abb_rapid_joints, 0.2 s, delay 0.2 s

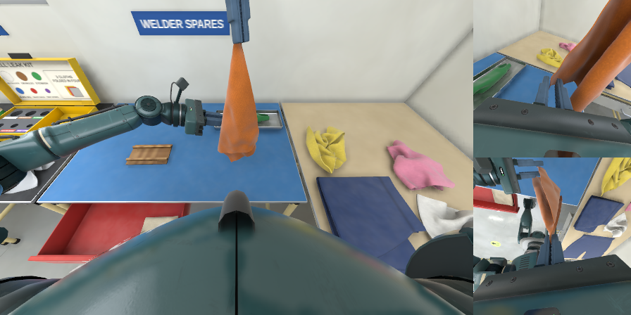R joints 136 -7 -126 48 156 -115 20, 430 -6 1258, -30 -13 -94, 42 -91 -1, 2. L joints 67 48 -79 100 133 -30 -63, 503 35 1022, 21 -93 -31, -98 -22 0, 13. Torso joints 415. Base. Head 0 52. Camera 105 0 1336, 62 0 -78, 0 -100 0
T_ROB_R: MoveAbsJ [135.9,-7.1,-125.5,48.1,155.7,-114.9,20.2], vmax, fine, tool0;
T_ROB_R: g_MoveTo 1.8;
T_ROB_L: MoveAbsJ [67.3,48.3,-78.7,100.2,132.5,-29.7,-63.3], vmax, fine, tool0;
T_ROB_L: g_MoveTo 13.0;
Set_torso [414.8];
Set_base [0.0,0.0,0.0];
Set_head [0.0,51.5];

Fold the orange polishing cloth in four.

T_ROB_R: MoveAbsJ [135.9,-7.1,-125.5,48.1,155.7,-114.9,20.3], vmax, fine, tool0;
T_ROB_R: g_MoveTo 0.0;
T_ROB_L: MoveAbsJ [67.2,49.2,-79.2,102.1,131.7,-28.6,-62.4], vmax, fine, tool0;
T_ROB_L: g_MoveTo 0.0;
